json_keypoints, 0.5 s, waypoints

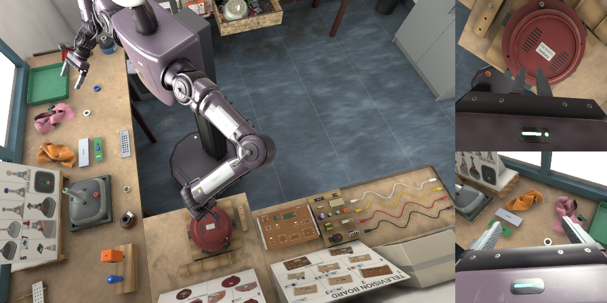R 346 -439 305, 82 7 -57, 9 -100 0, 110. L 280 465 130, -1 15 -99, 100 5 -1, 18. Base. Camera 339 710 1255, -26 -33 -91, -73 69 -3
{"right": {"points": [248.2, -447.9, 373.5, 340.5, -374.5, 304.8, 352.0, -503.9, 304.9]}, "left": {"points": [281.9, 446.2, 248.3, 299.2, 465.5, 129.6, 261.4, 463.7, 129.8]}, "base": [0.0, 0.0, 0.000]}

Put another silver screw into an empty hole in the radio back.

{"right": {"points": [248.6, -447.4, 373.7, 340.8, -374.1, 304.8, 352.3, -503.6, 305.1]}, "left": {"points": [171.5, 556.9, 226.1, 196.6, 569.7, 107.9, 161.1, 583.1, 107.9]}}
